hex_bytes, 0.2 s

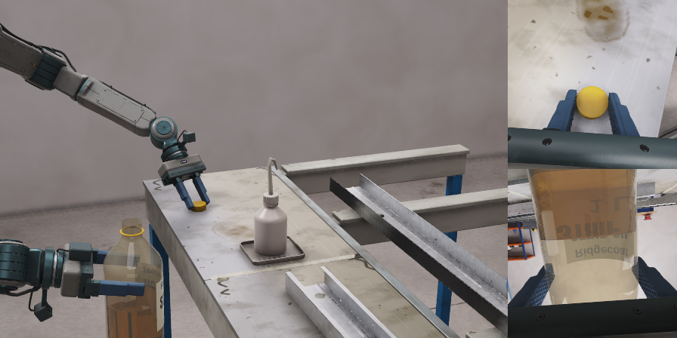R -201 659 1287, 96 18 20, -20 0 98, 97. L -142 817 1995, 44 71 -55, -78 0 -63, 38. Camera 1771, 0 34 94, 100 0 0

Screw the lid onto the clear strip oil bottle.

800800800800800800351800800800800800800BD3
